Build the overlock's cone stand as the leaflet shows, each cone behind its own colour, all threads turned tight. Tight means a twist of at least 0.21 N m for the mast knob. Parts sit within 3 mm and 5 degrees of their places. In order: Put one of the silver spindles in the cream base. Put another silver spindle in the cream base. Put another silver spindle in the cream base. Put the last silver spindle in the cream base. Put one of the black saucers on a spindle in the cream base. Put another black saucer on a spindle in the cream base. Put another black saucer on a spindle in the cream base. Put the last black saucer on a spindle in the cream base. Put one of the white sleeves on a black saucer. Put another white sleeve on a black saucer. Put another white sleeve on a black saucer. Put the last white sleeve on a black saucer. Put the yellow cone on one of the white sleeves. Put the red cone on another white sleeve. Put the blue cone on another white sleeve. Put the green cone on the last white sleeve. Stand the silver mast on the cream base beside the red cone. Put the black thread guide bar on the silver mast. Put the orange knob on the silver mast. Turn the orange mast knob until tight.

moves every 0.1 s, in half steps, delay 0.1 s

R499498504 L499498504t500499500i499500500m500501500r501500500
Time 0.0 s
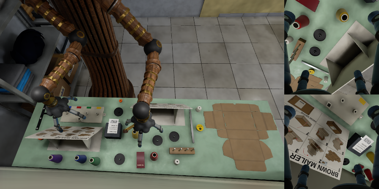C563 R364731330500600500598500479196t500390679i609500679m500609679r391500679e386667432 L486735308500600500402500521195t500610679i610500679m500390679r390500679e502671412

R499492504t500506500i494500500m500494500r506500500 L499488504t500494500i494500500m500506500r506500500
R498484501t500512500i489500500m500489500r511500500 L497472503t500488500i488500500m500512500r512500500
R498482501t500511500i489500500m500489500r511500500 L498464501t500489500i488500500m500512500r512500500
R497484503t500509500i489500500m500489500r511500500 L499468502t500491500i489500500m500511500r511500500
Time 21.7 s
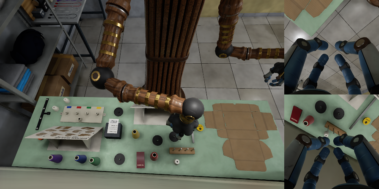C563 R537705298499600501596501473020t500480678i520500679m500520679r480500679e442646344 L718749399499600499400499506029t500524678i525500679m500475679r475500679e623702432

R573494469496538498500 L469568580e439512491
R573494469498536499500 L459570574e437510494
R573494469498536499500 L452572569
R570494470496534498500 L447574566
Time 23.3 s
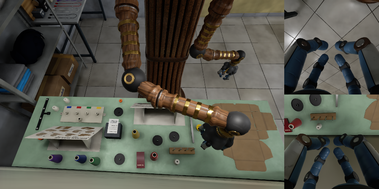C563 R569703283500600500568500426020t500480678i520500679m500520679r480500679e479641336 L673817457499600500400499506029t500524678i525500679m500475679r475500679e580705436

L445566565
L446566568
L449564571e510502511
L451562572
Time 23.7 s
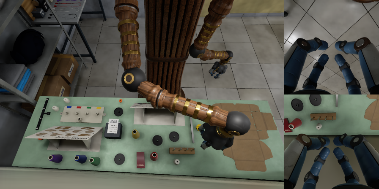C563 R569703283500600500568500426020t500480678i520500679m500520679r480500679e479641336 L662830470499600500400500506029t500524678i525500679m500475679r475500679e580705436

L451562572
L453560573
L456556570
L463544558
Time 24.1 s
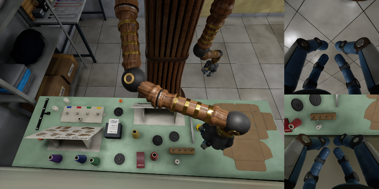C563 R569703283500600500568500426020t500480678i520500679m500520679r480500679e479641336 L652844485500600499400500506029t500524678i525500679m500475679r475500679e588706438

L475530542
L488516523
L495504511
L498500504
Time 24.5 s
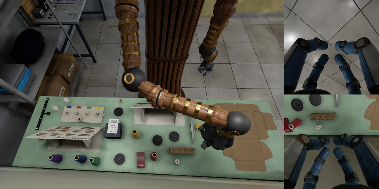C563 R569703283500600500568500426020t500480678i520500679m500520679r480500679e479641336 L647850493500600500400500506029t500524678i525500679m500475679r475500679e599706439

hold
hold
hold
hold
L501500503
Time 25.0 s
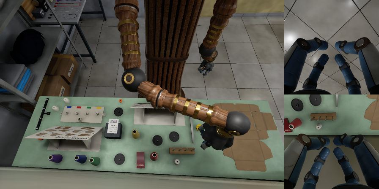C563 R569703283500600500568500426020t500480678i520500679m500520679r480500679e479641336 L647850493500600500400500506029t500524678i525500679m500475679r475500679e599706439

hold
hold
hold
R498502504 L500504500
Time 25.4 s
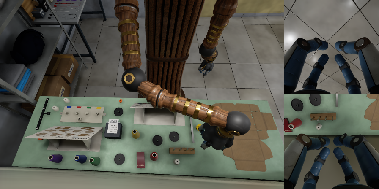C563 R569703283500600500568500426020t500480678i520500679m500520679r480500679e479641336 L647851493500600500400500505029t500524678i525500679m500475679r475500679e599706439

R498512504e502506496 L500512500e500512500
R498524504e502520496 L499524502e496528500
R497534501e503534499 L497536501e496538500
R497542501e504542502 L499544502e508540501
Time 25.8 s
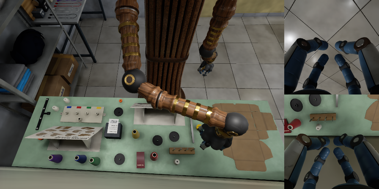C563 R569708283500600500568500426020t500480678i520500679m500520679r480500679e479643336 L647855493500600500400500505029t500524678i525500679m500475679r475500679e599708439

R497548503e504544502 L499550502e519538502
R498544504e504540502 L499546502e513538501
R498534504e503536499 L499538502e496540498
R497536503e503538499 L499538502e498540499
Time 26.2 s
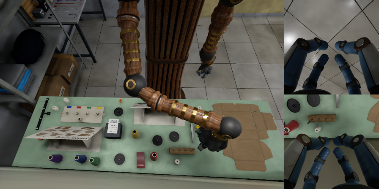C563 R569719283500600500568500426020t500480678i520500679m500520679r480500679e479654336 L647866493500600500400500505029t500524678i525500679m500475679r475500679e602719439

R497536503e503538499 L499538502e498540499
R497538501e504538500 L499538502e497540501
R499538502e504540500 L499538502e500540500
R498534504e503538499 L499536502e496540500
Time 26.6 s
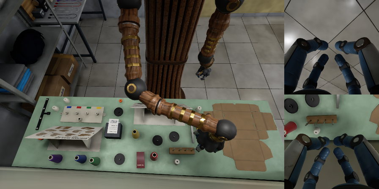C563 R569728283500600500568500426020t500480678i520500679m500520679r480500679e480663336 L647875493500600500400500505029t500524678i525500679m500475679r475500679e602728439

R498534504e503536499 L502536501e494540499
R497538503e503538499 L497540503e498540499
R497538503e503540499 L500540500e498540499
R497536501e503540499 L500538500e496540500
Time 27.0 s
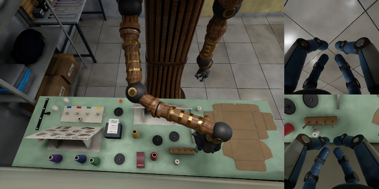C563 R569736283500600500568500426020t500480678i520500679m500520679r480500679e479672336 L647884493500600500400500506029t500524678i525500679m500475679r475500679e602737439

R497536501e504538500 L499538502e498540499
R498534504e503536499 L499534502e492540499
R498524504e502530496 L500524500e478540499
Re503516497 L497512501e483524499
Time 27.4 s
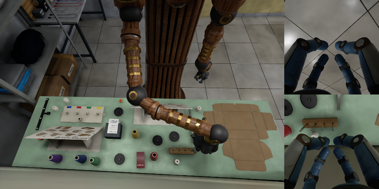C563 R569744283500600500568500426020t500480678i520500679m500520679r480500679e479680336 L647891493500600500400500505029t500524678i525500679m500475679r475500679e600746439

R497500501
hold
hold
hold
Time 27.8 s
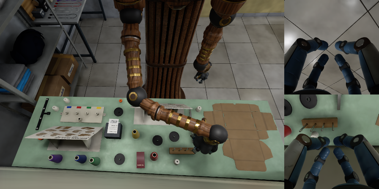C563 R569744283500600500568500426020t500480678i520500679m500520679r480500679e479681336 L647891493500600500400500505029t500524678i525500679m500475679r475500679e599746439

R499520502 L499500502
R500546500
R501570498
R503584497
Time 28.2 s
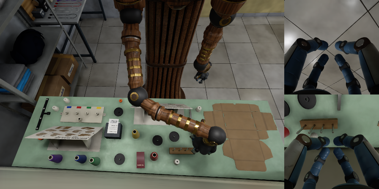C563 R570751282500600500568500426020t500480678i520500679m500520679r480500679e480683337 L647891493500600500400500505029t500524678i525500679m500475679r475500679e599746439

R503580499e519522513
R500568500
R500556500
R499550502
